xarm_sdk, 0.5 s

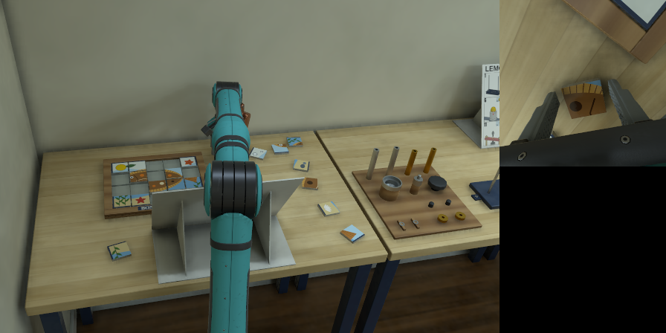R 853 -4 21, 0 0 -100, 53 85 0, 65. Base. Camera -489 56 1010, 79 -9 -61, -6 -100 7
arm.set_servo_cartesian([852.6, -3.9, 21.2, 179.9, -0.2, 147.8])
arm.set_gripper_position(500)
base.move(0.0, 0.0, 0.0)

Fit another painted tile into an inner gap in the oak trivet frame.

arm.set_servo_cartesian([852.0, -3.9, 17.9, 179.9, -0.2, 148.3])
arm.set_gripper_position(191)
